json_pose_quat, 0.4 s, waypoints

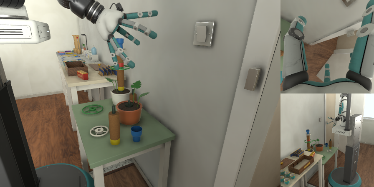R 482 -278 465, 80 -16 -58, -25 -97 -7, 158, tips 0 -89 147, 113 -37 129, 52 72 147, -52 72 147, -113 -37 129. Camera 289 -809 510, 33 87 -36, 94 -35 1
{"arm": {"position": [0.482, -0.278, 0.465], "rotation": [0.024, 0.881, -0.129, 0.455], "gripper": 0.158, "thumb": [0.000, -0.089, 0.147], "index": [0.113, -0.037, 0.129], "middle": [0.052, 0.072, 0.147], "ring": [-0.052, 0.072, 0.147], "little": [-0.113, -0.037, 0.129]}}

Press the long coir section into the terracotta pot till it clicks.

{"arm": {"position": [0.455, -0.258, 0.413], "rotation": [0.009, 0.883, -0.090, 0.460], "gripper": 0.132, "thumb": [0.000, -0.074, 0.147], "middle": [0.042, 0.059, 0.147], "ring": [-0.042, 0.059, 0.147]}}
